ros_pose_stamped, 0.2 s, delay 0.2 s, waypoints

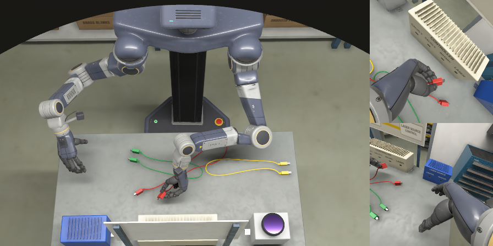R 401 -402 148, 0 37 -93, 100 0 0, 96, tips 15 -12 123, 21 106 124, 4 106 125, -13 107 122, -28 104 102. L 525 -84 81, 31 -72 -62, -47 -68 56, 6, tips 15 -35 124, 24 -57 126, 6 -56 125, -10 -42 56, -22 -42 51. Base. Camera 1004 -3 1866, -40 0 -92, -1 100 0
right_pose: {position: {x: 0.4012, y: -0.4022, z: 0.1479}, orientation: {x: -0.694, y: -0.694, z: -0.135, w: 0.135}}
right_gripper: {position: 0.0960}
right_thumb: {thumb_x: 0.0149, thumb_y: -0.0120, thumb_z: 0.1231}
right_index: {index_x: 0.0211, index_y: 0.1056, index_z: 0.1242}
right_middle: {middle_x: 0.0039, middle_y: 0.1063, middle_z: 0.1253}
right_ring: {ring_x: -0.0125, ring_y: 0.1067, ring_z: 0.1216}
right_little: {little_x: -0.0281, little_y: 0.1044, little_z: 0.1022}
left_pose: {position: {x: 0.5251, y: -0.0845, z: 0.0810}, orientation: {x: 0.885, y: -0.166, z: 0.242, w: 0.362}}
left_gripper: {position: 0.0064}
left_thumb: {thumb_x: 0.0152, thumb_y: -0.0353, thumb_z: 0.1245}
left_index: {index_x: 0.0243, index_y: -0.0573, index_z: 0.1261}
left_middle: {middle_x: 0.0057, middle_y: -0.0562, middle_z: 0.1254}
left_ring: {ring_x: -0.0099, ring_y: -0.0421, ring_z: 0.0562}
left_little: {little_x: -0.0219, little_y: -0.0417, little_z: 0.0512}
base: {forward: 0.0000, left: 0.0000, turn_left: 0.000}

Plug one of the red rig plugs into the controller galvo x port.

right_pose: {position: {x: 0.4013, y: -0.4024, z: 0.1478}, orientation: {x: -0.695, y: -0.694, z: -0.133, w: 0.133}}
left_pose: {position: {x: 0.5280, y: -0.0565, z: 0.0815}, orientation: {x: 0.856, y: -0.055, z: 0.232, w: 0.459}}
left_gripper: {position: 0.0000}
left_thumb: {thumb_x: 0.0168, thumb_y: -0.0536, thumb_z: 0.1182}
left_index: {index_x: 0.0218, index_y: -0.0461, index_z: 0.1221}
left_middle: {middle_x: 0.0053, middle_y: -0.0487, middle_z: 0.1218}
left_ring: {ring_x: -0.0100, ring_y: -0.0420, ring_z: 0.0563}
left_little: {little_x: -0.0215, little_y: -0.0417, little_z: 0.0512}
base: {forward: -0.0003, left: 0.0000, turn_left: 0.000}
